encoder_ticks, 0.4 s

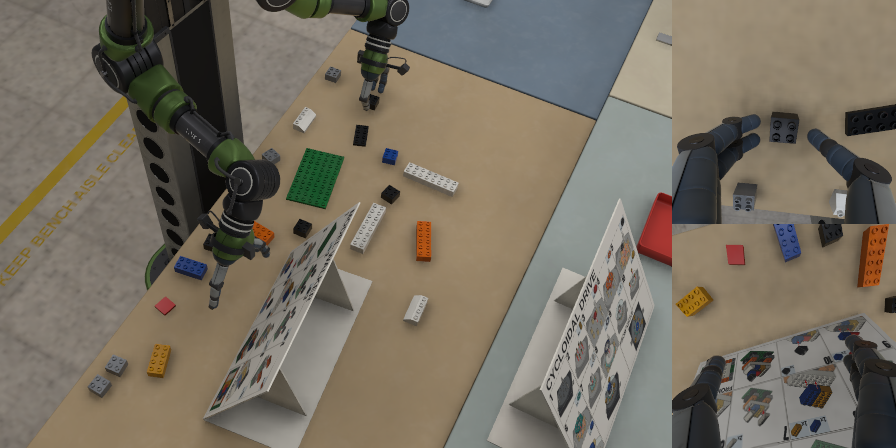R joints 9 -22 108 -40 -81 -95, 312 -326 160, 0 0 -100, -1 100 0, 126, tips 0 -75 146, 12 74 147, -12 74 147. L joints 63 -19 83 24 -97 35, 188 334 32, 0 0 -100, 21 -98 0, 51, tips 0 35 145, 12 -34 147, -12 -34 147. Torso joints 822. Base. Camera 941 -926 1536, -32 48 -82, 81 58 2
2146,1796,3282,1596,1125,967,126,0,-75,146,12,74,147,-12,74,147,2766,1830,2997,2323,948,2447,51,0,35,145,12,-34,147,-12,-34,147,822,0,0,2048

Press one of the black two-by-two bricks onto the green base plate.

2146,1796,3282,1596,1125,967,126,0,-75,146,12,74,147,-12,74,147,2765,1836,2978,2323,961,2442,52,0,35,145,12,-34,147,-12,-34,147,822,0,0,2048
